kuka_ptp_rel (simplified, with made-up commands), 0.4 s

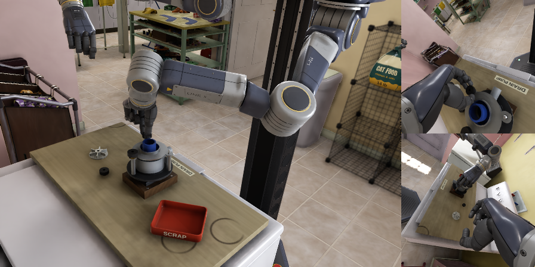R joints 68 93 -84 75 126 -84 -70, 480 -326 273, 0 0 -100, 22 98 0, 16, tips 17 25 107, 17 68 108, 6 43 74, -10 40 66, -22 39 60. L joints 8 66 -65 61 92 -87 -72, 478 -46 143, 0 0 -100, 49 87 0, 19, tips 14 -31 124, 24 -65 125, 6 -65 125, -10 -40 64, -21 -39 57. Torso joints 723. Base. Camera 913 550 567, -64 -59 -49, -71 70 7

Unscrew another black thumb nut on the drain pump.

R: PTP_REL {A1 -0.09, A2 -0.08, A3 -0.07, A4 -0.16, A5 -0.05, A6 0.00, A7 -0.10}
L: PTP_REL {A1 9.91, A2 -9.80, A3 -2.79, A4 24.69, A5 -29.65, A6 13.96, A7 54.57}
L: GRIP(3.6)
L: SET_index({index_x 0.3, index_y 0.9, index_z -0.2})
L: SET_middle({middle_x 0.0, middle_y 0.9, middle_z -0.8})
L: SET_ring({ring_x 0.1, ring_y 0.1, ring_z -2.8})
L: SET_little({little_x 0.6, little_y -0.6, little_z -2.5})
